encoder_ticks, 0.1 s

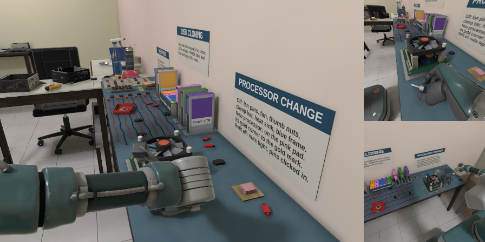R joints 71 67 -86 76 135 -68 -44, 498 -287 15, -39 36 -85, 67 74 0, 13, tips 15 27 125, 16 66 126, 7 43 74, -10 40 66, -22 39 60. Torso joints 607. Base. Camera 371 -772 429, 34 86 -38, 93 -37 -1
2853,2809,1072,2915,3587,1278,1544,13,15,27,125,16,66,126,7,43,74,-10,40,66,-22,39,60,607,0,0,2048

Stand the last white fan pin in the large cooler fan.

2853,2809,1072,2915,3587,1278,1543,7,15,32,125,16,60,126,7,43,74,-10,40,65,-21,39,60,607,0,0,2048
